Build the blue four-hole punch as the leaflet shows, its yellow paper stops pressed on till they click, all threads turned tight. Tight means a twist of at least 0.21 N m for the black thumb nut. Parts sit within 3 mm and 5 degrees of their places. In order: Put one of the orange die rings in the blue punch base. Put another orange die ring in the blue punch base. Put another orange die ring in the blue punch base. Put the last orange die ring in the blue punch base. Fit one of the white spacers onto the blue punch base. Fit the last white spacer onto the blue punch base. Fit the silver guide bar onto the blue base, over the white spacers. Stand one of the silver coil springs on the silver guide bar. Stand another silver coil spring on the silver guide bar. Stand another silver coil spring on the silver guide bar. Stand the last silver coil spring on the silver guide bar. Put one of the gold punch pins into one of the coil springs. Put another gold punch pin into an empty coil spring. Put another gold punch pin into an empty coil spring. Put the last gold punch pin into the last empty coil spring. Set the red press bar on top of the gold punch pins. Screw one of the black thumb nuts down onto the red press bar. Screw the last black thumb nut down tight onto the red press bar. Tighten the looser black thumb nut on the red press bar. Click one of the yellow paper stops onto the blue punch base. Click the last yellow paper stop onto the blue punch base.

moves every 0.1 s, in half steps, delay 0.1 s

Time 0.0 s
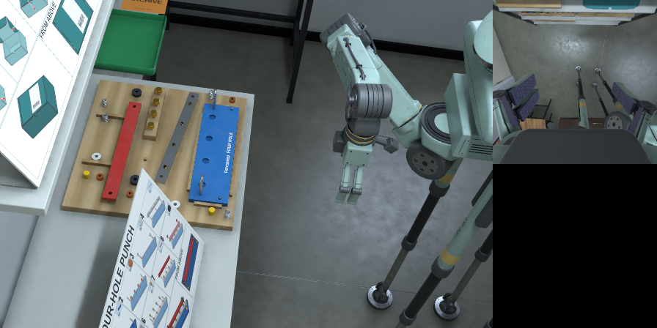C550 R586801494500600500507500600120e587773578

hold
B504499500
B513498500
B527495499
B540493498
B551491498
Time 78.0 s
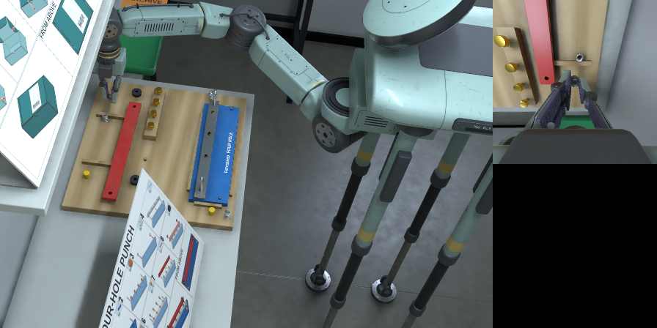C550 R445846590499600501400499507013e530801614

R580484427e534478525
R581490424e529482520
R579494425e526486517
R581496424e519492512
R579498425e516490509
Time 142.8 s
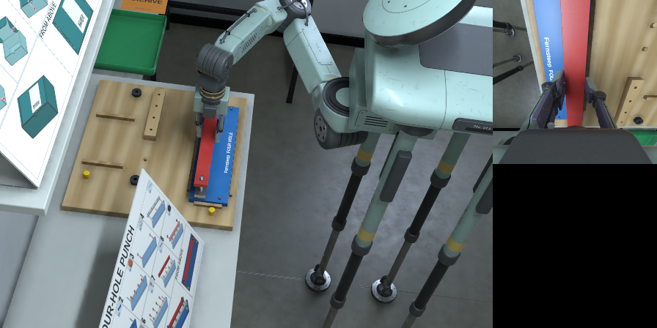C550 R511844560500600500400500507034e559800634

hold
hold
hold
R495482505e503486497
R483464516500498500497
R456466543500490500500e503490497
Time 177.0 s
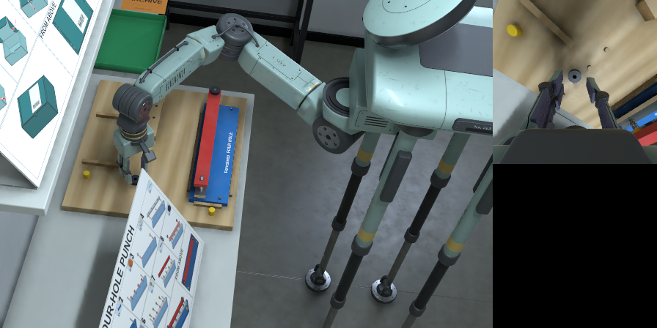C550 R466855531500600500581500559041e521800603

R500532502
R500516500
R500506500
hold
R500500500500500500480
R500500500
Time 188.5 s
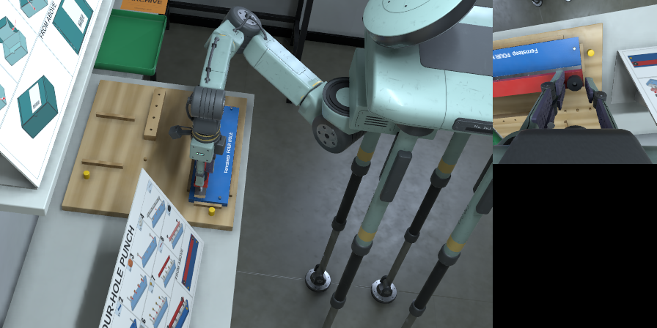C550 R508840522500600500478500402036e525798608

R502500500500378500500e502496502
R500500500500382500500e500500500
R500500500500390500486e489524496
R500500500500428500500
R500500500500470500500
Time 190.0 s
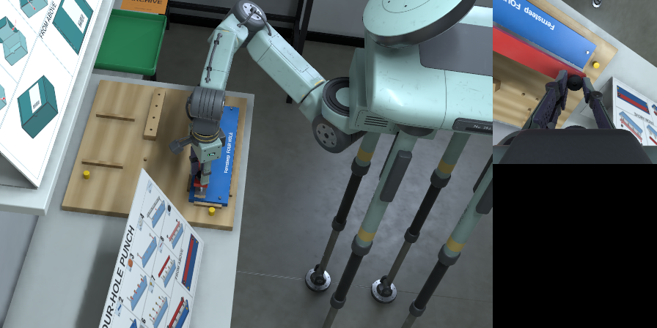C550 R508840522500600500531500405025e529791609

R500500500500622500500e502496500
R500500500500622500500e496508501
R500500500500620500500e498502500
R502500500500620500500e500500500
R502500500500622500500e498504500
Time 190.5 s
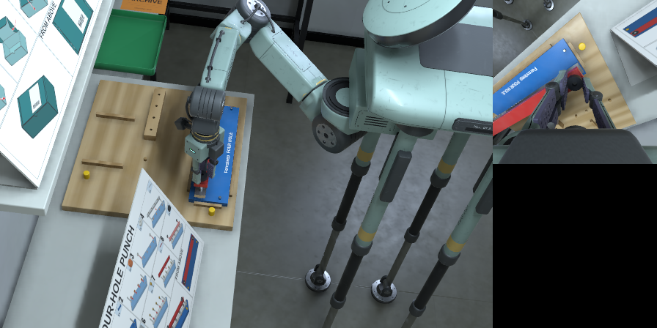C550 R508840522500600500429500429025e530789609

R500500500500622500500e500500500
R500500500500622500500e500500500
R500500500500620500500e500500500
R500500500500622500500e500500502
R500500500500620500500e500500502
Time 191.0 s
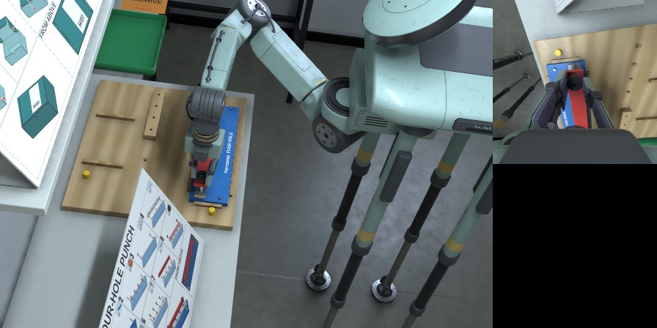C550 R508840522500600500405500531025e530789609

R500500500500622500500e500500502
R500500500500624500500e498504500
R500500500500622500500e500500500
R500500500500620500500e502498502
R500500500500620502500e498504500
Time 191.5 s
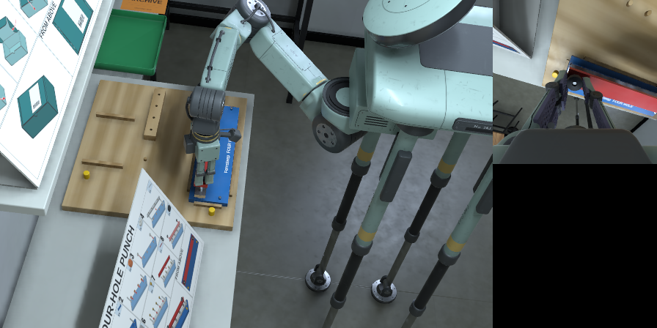C550 R508840522500600500473500596025e530789609

R500500500500622502500e502498500
R498500500500620500500e502496500
R498500500500622500500e502496500
R500500500500622500500e504492501
R500500500500614500500
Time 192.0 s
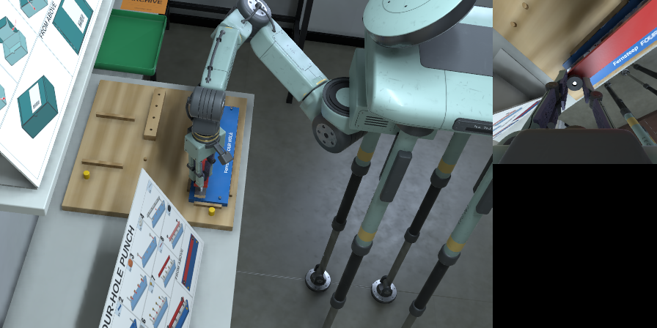C550 R508840522500600500580500560025e530788609

R500500502500572500500
R500500502500528500500
hold
hold
R500500502500500500510
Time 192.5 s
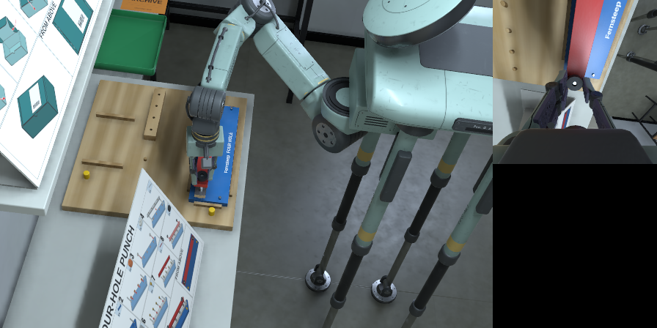C550 R508840522500600500600500510025e532785609

hold
hold
hold
R500500498500490500500
R500500500500450500500
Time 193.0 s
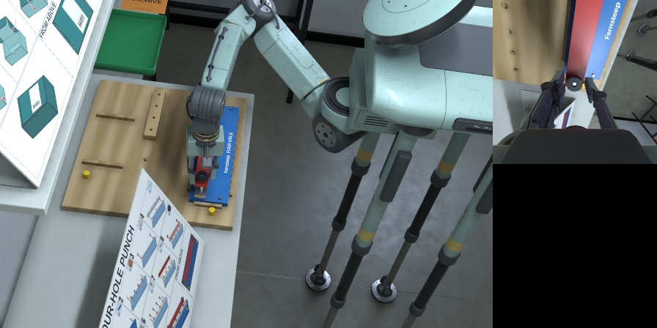C550 R508840522500600500600500510036e533785609

R500500500500408500500
R500500500500384500500e471554498
R500500500500378500500
R500500500500376502500e483534496
R500500500500380500500e491516496
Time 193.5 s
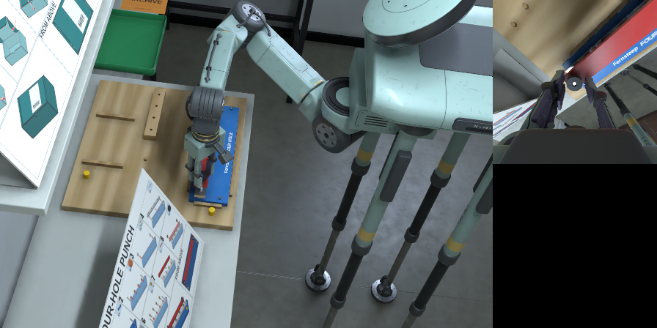C550 R508840522500600500564500577036e527796609

R500500500500382500500e500498498
R498500498500378500500e498504498
R498500500500378502500e502496500
R500500500500378500500e500500498
R500500500500380500500e500498500
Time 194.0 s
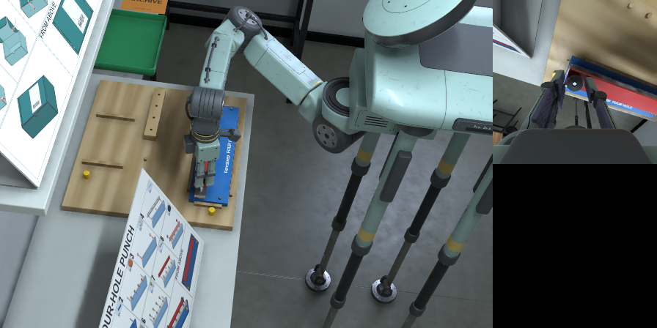C550 R508840522500600500461500592036e526798609

R500500498500378500500e500498498
R500500500500380500500e498504498
R500500500500380500500e500500500
R500500500500378500500e498504500
R500500500500376500500e502494500
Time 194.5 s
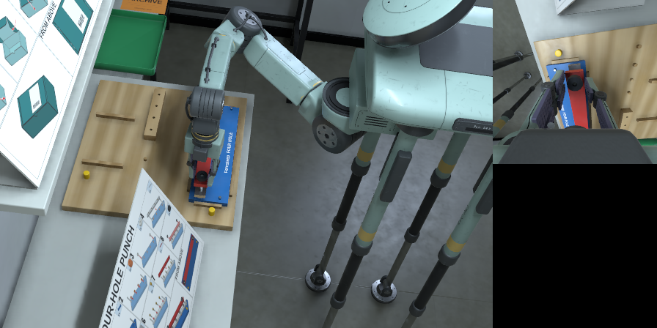C550 R508840522500600500400500510036e526798609

R502500500500378500500e502496500
R500500500500378500500e500500500
R500500500500378500500e500498500
R500500500500378500500e498504500
R500500500500380500500e503496503
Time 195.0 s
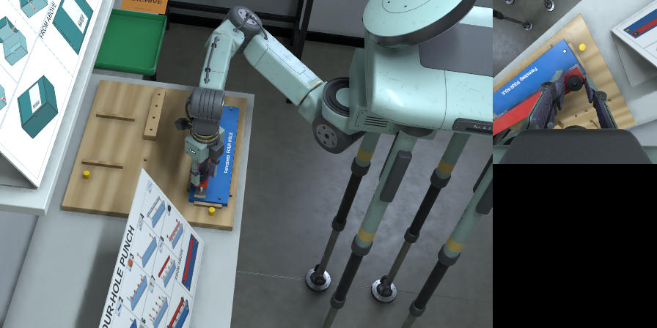C550 R508840522500600500447500415036e526797608

R500500500500378500500e500502500
R500500500500378500500e500500500
R502500500500380500500e500500502
R500500500500380500500e498504500
R500500500500388500486e492520500
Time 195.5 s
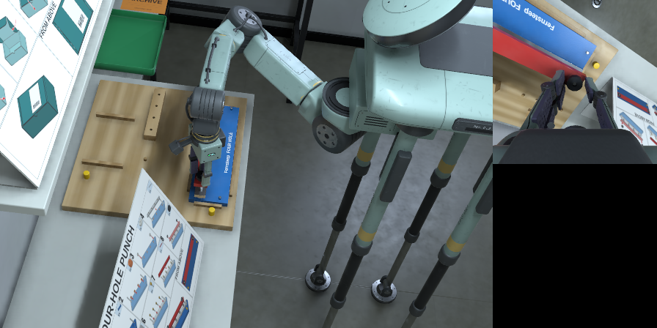C550 R508840522500600500541500409036e526798608

R500500500500428500500
R500500500500472500500
hold
hold
hold
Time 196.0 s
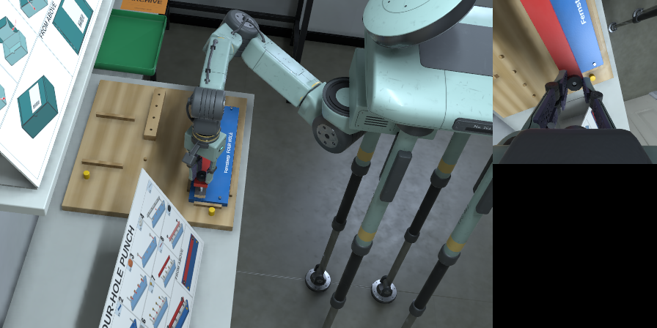C550 R508840522500600500588500452026e524801608

R500500500500508500494
R500500500500550500500
R500500500500594500500e520458506
R500500500500614500500e528442506
R500500500500622500500
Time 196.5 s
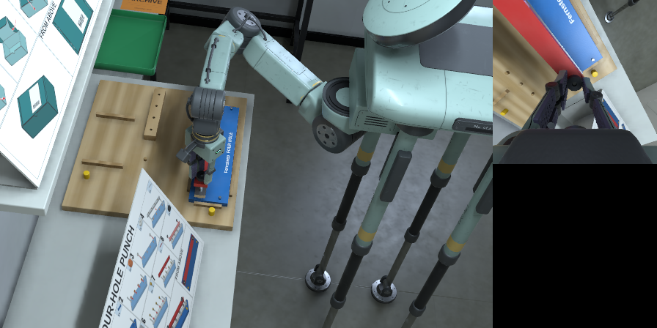C550 R508840522500600500567500426026e526797609

R500500500500620500500e516468500
R500500500500622500500
R500500500500622500500e504492501
R500500500500624500500e496508501
R500500502500620500500e498504500
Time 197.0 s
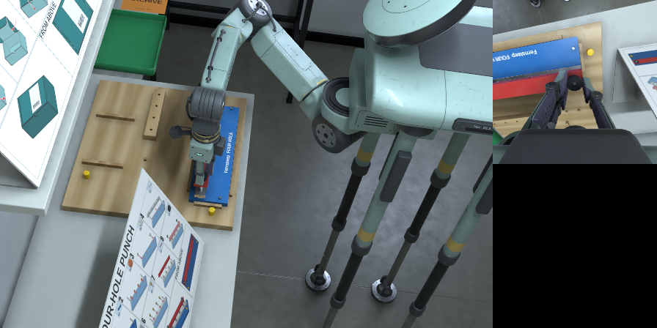C550 R508840522500600500465500406026e530788609

R500500500500622500500e500500500
R500500500500622500500e498502500
R500500500500620500500e500500500
R500500500500622500500e500500502
R500500500500620500500e500502502
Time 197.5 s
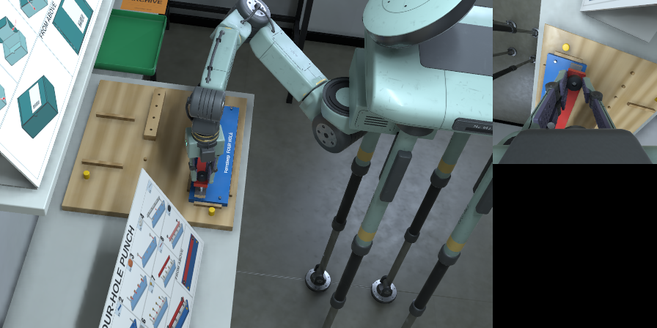C550 R508840522500600500401500488026e530789609

R500500500500622500500e500500502
R500500500500620500500e500500502
R500500500500624500500e500500502
R500500500500624500500e498504500
R500500500500620500500e500502502
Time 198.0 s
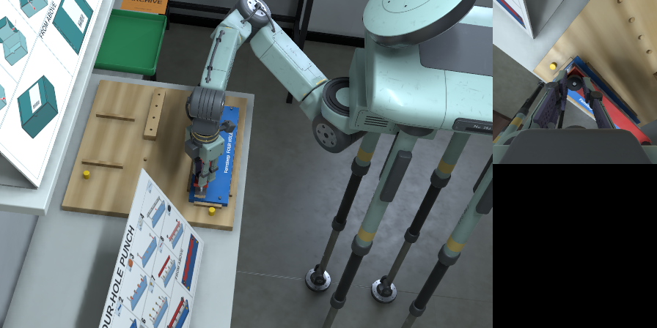C550 R508840522500600500435500576026e530789609

R500500500500622500500e502498502
R500500500500620500500e498504500
R500500500500622500500e500498500
R500500500500622500500e502496500
R500500500500624500500e502498500
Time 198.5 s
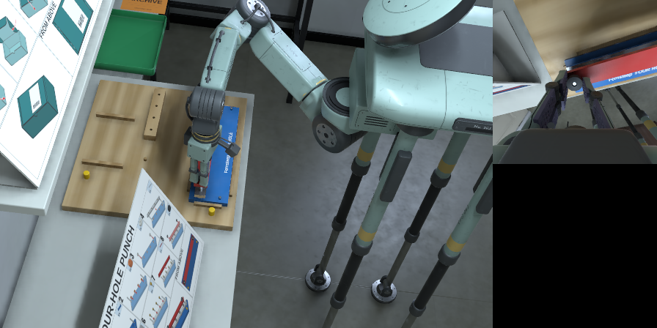C550 R508840522500600500547500588026e530789609

R500500500500622500500e504494499
R500500500500614500500
R500500500500572500500
hold
hold
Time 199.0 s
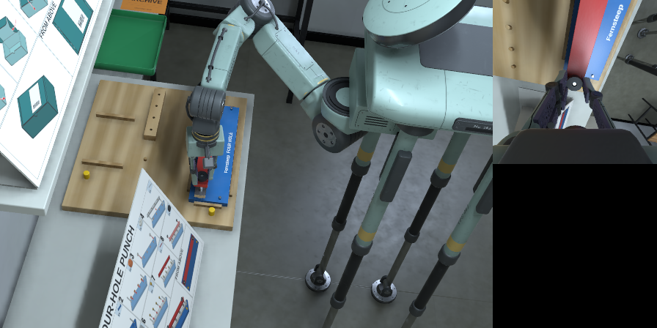C550 R508840522500600499599500511026e532785609

hold
R500500500502500500510
hold
hold
hold
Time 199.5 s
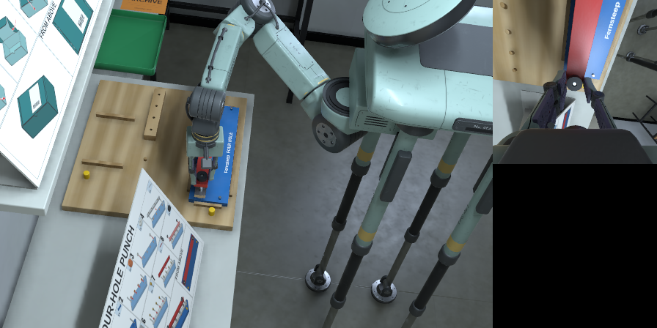C550 R508840522501600500600499509034e532785609

hold
hold
R500500500498474500500
R500500500498428500500
R500500500500392500500e473550500
R498500500500380502500
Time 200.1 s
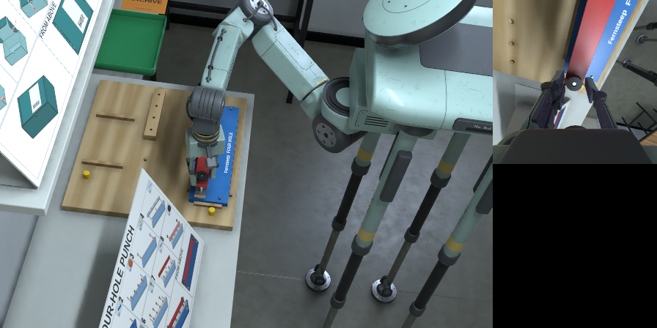C550 R508840522500600500597500522036e530789609

R500500500500380500500
R500500500500378500500e487526497
R498502500500378500500e498504498
R500500500500376502500e502494500
R500500500500378500500e500498498
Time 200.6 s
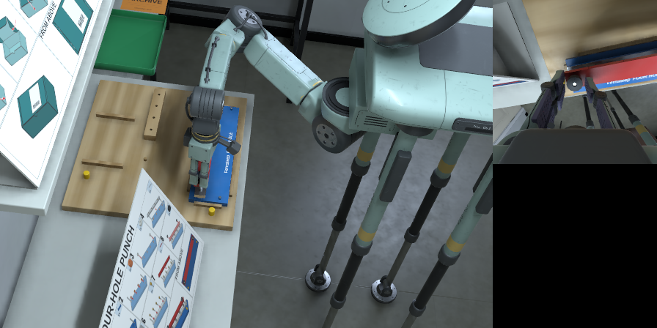C550 R508840522500600500517500599036e526798609

R500500500500378500500e500500500
R500500500500380500500e502494498
R500500498500378500500e495506497
R500500500500378500500e500498498
R500500500500380500500e500500500
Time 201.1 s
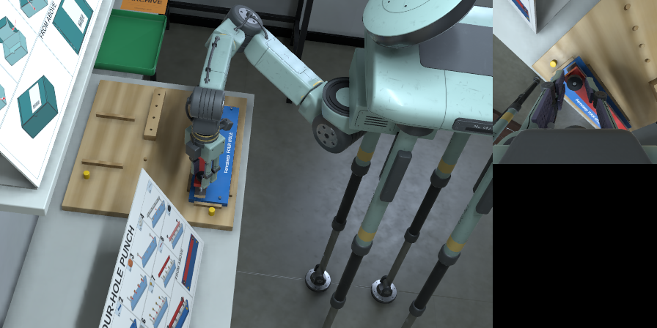C550 R508840522500600500420500559036e526798609

R500500500500378502500e500498500
R500500498500378500500e500498500
R500500500500376500500e500502500
R500500500500378500500e502496502
R500500500500378500500e498504500
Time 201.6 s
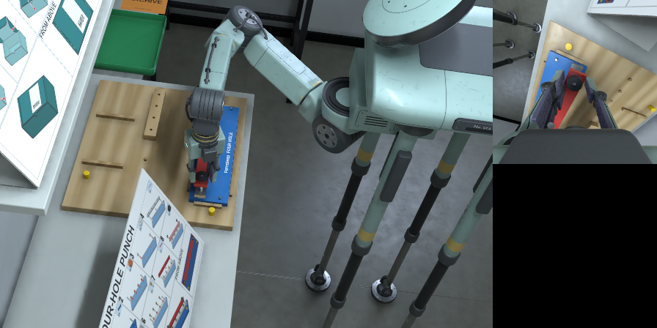C550 R508840522500600500406500467036e526798609

R500500500500380500500e500498500
R500500500500378500500e502498502
R500500500500378500500e500500500
R500500500500378500500e502496500
R500500500500380500500e498504500
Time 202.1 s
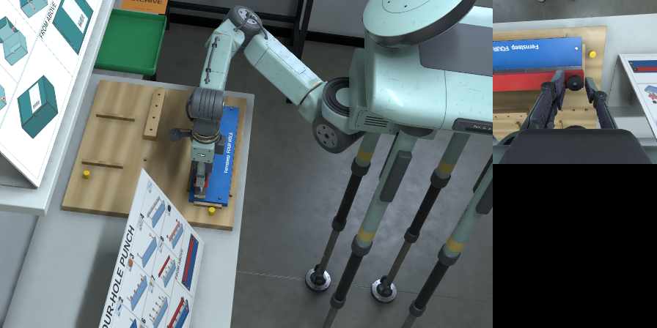C550 R508840522500600500499500400036e526798609

R500500500500378500500e500500502
R500500500500378500500e494514499
R500500500500406500486
R502500500500450500500
hold
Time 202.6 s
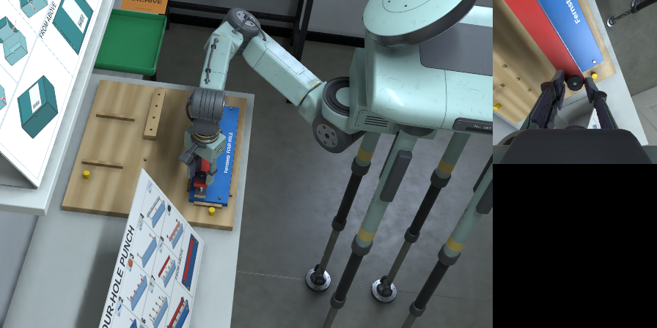C550 R508840522500600500581500441036e524800608

hold
hold
hold
R500500500500526500494e507486503
R500500500500572500500e518462506
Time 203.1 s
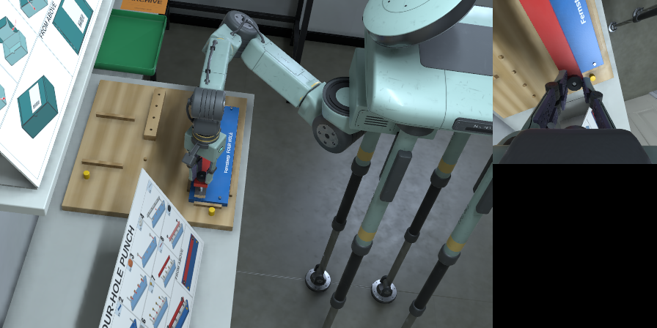C550 R508840522500600500587500451026e524802608

R500500500500610500500
R500500500500620500500e528444504
R500500500500620500500
R500500502500624500500e514472499
R500500502500624500500e500500500
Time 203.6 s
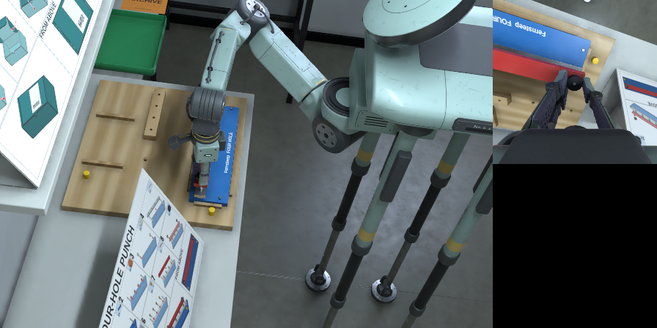C550 R508841522500600500509500400026e529790609

R500500502500622500500e500498500
R500500500500622500500e500500500
R500500500500620500500e502496500
R500500500500620500500e502498502
R500500500500620500500e496506499
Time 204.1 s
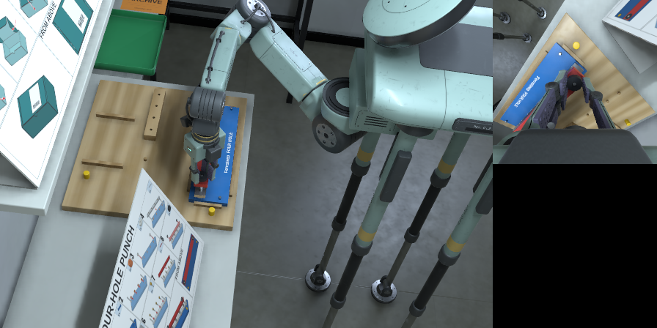C550 R508841522500600500415500447026e530789609

R500500500500624500500e500500502
R500500500500624500500e503496503
R500500500500620500500e496508501
R500500500500622500500e500502502
R500500500498620500500e502500502
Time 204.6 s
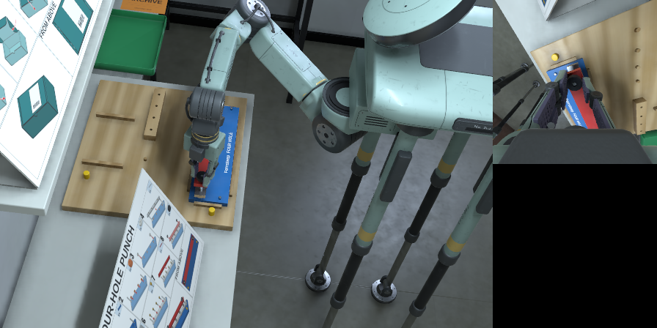C550 R508841522500600500414500551026e530789609

R500500500500620500500e498506502
R500500500500622500500e500498500
R500500500500624500500e500500500
R500500500500622502500e504494501
R500500500500620502500e502498500
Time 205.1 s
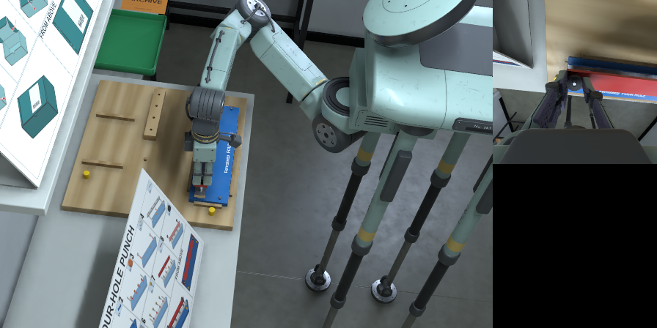C550 R508841522500600500507500600026e530789609

R500500498500620500500e496506501
R500500500500620500500e500498500
R500500500500622500500e502496500
R500500500500620500500
R500500500500596500500
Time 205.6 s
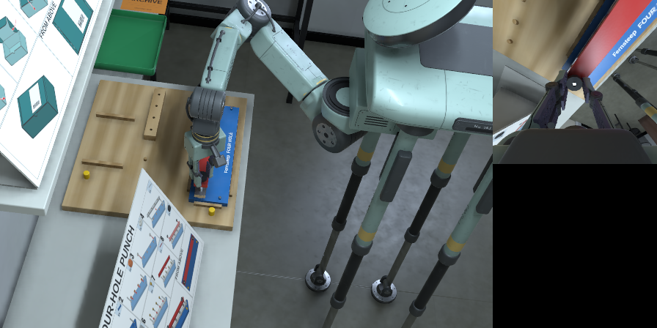C550 R508841522500600500586500550026e530789609

R500500500500546500500
R498500500500514500500
hold
hold
R500500500500500500510
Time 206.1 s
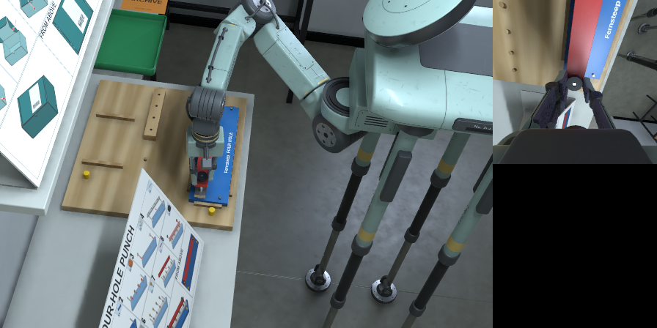C550 R508841522500600500600500509026e532785609

R500500500500500500509
hold
hold
R500500500500472500500
R500500500500426500500
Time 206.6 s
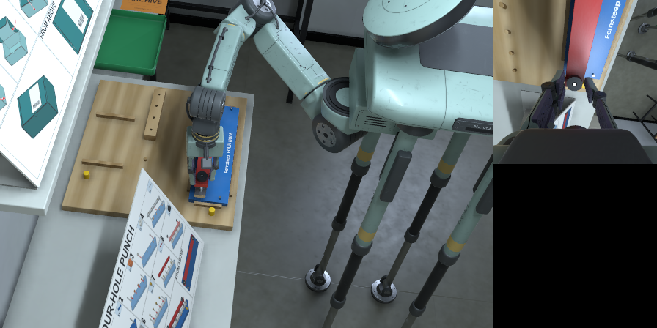C550 R508841522500600500599500511035e533785609

R500500500500394500500
R498500500500382502500
R498500500500380502500e474552494
R500500500500378500500e489520496
R500500500502380500500e495506497
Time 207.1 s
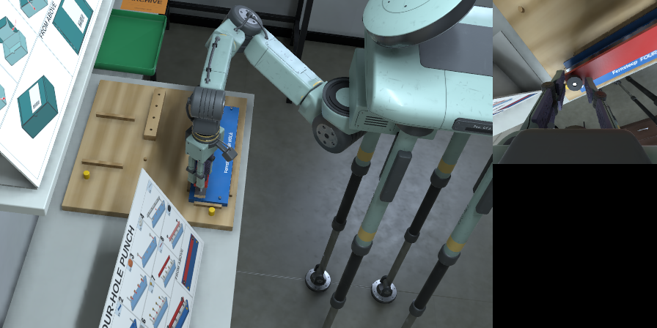C550 R508841522500600499547501588035e526798609

R500500500502378500500e500496498
R500502500500376500500e502496500
R500500500500376500500e500500500
R500500500500380500500e500498500
R500500500500378500500e498504498
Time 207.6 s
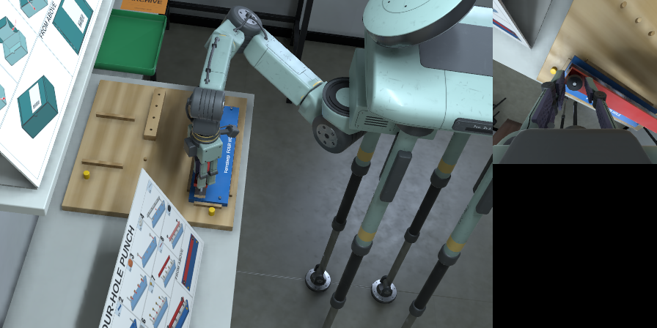C550 R508841522500600500443500582035e526798609

R500500500500380500500e502496502
R500500500500378500500e500500498
R500500500500380500500e500498500
R500500498500380500500e500498500
R500500500500380500500e500500500
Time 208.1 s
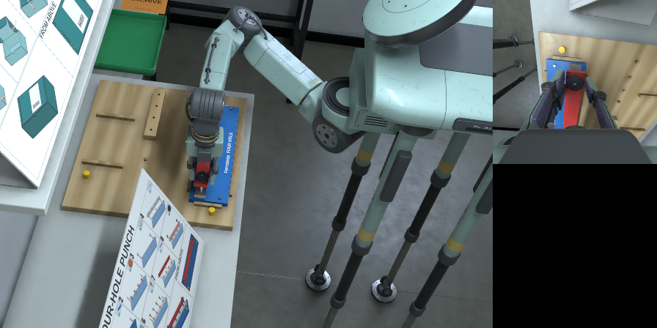C550 R508841522500600500400500497035e526798609

R500500500500380500500e502496500
R500500500500378500500e500500500
R500500500500378500500e500500500
R500500500500380500500e500500500
R500500500500380500500e500502500
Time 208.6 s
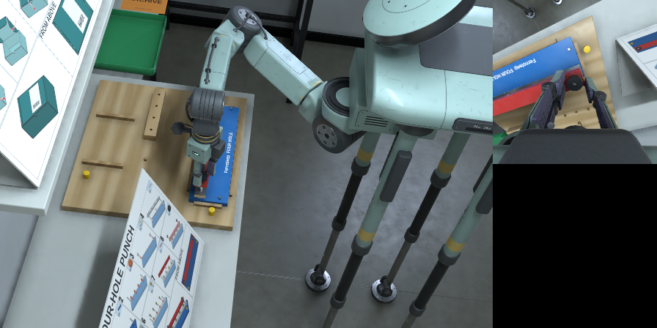C550 R508841522500600500466500406035e526798609

R500500500500380500500e502496502
R500500500500380500500e498504500
R502500500500380500500e500500502
R502500500500378500500e494516499
R500500500500404500479
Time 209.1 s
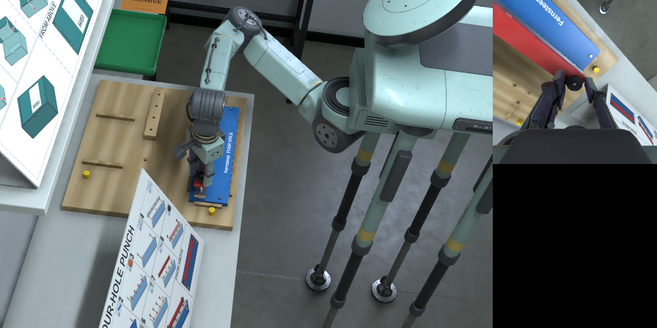C550 R508841522500600500567500426035e525798609

R500500500500450500500
Re500502500
hold
R500500500
hold
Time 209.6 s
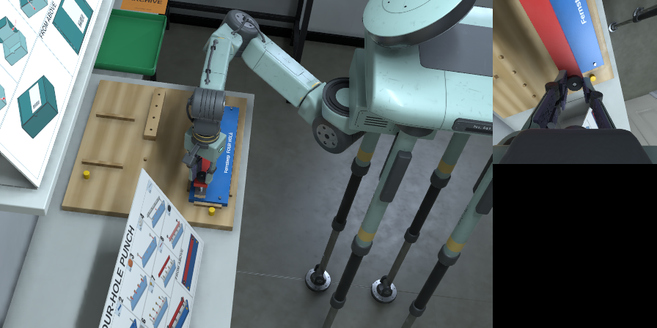C550 R508841522500600500588500452026e524801608

R500500500500524500500
R500500500500566500500e513470503
R500500500500598500500e522452505
R500500500500608500500
R500500500500610500500e525448501
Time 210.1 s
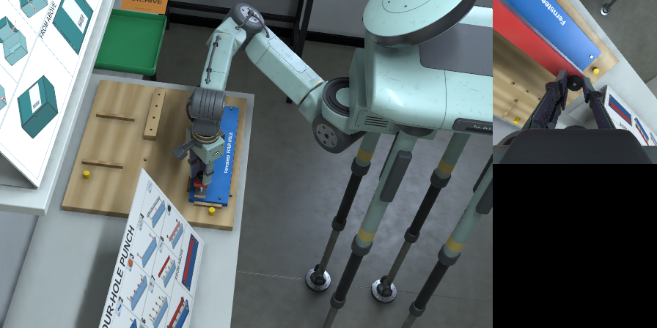C550 R508841522500600500553500415025e527796609

R500500500500610500500e515470501
R500500500500612500500e508484500
R500500500500608500500e498504500
R500500500500610500500e498504500
R500500500500610500500e498502500
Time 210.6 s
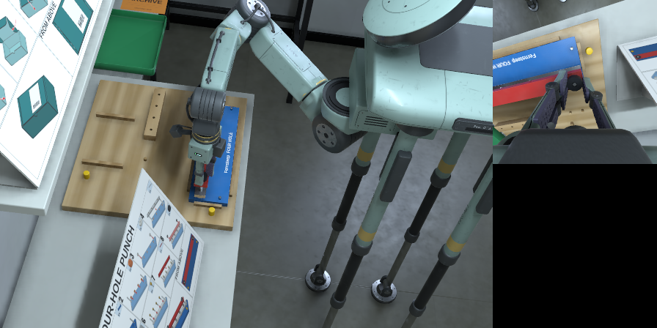C550 R508841522500600500458500409025e530789609

R500500500500610500500e502496502
R500500500500610500500e502496500
R500500500500588500500
R500500500500546500500
hold
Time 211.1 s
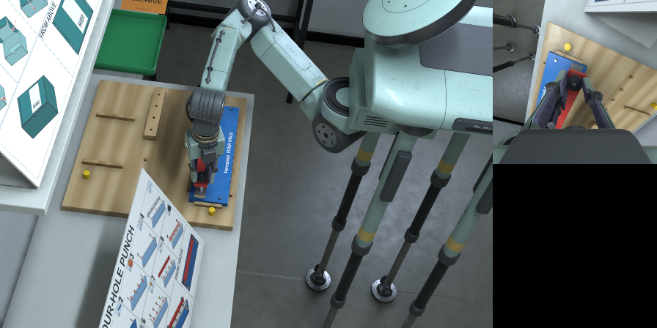C550 R508841522500600500403500474025e530788609

hold
R500500500500542500500e494512501
R500500500500586500500e492518502
R500500500500608500500e498504502
R500500500500608500500e502496502
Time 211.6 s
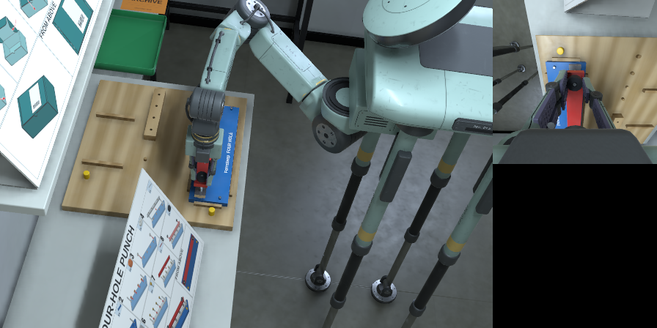C550 R508841522500600500401500516025e530790609

R500500500500608500500e504494501
R500500500500608500500e498506502
R500500500500610500500e500502502
R502500502500610500500e498504502
R502500500500612500500e504494501
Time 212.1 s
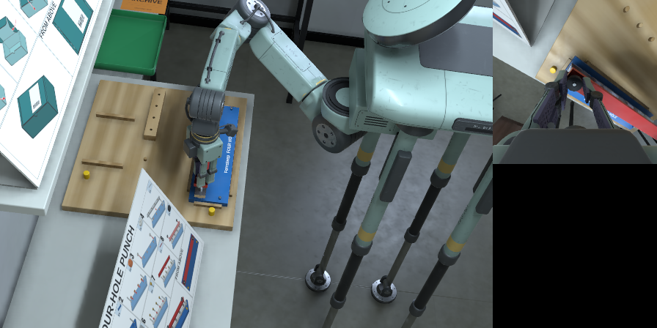C550 R508841522500600500456500590026e530789609

R500500500500612500500e502496500
R498500500500610500500e498504500
R498500500500602502500e498502500
R498500500500568500500
R502500500500528500500
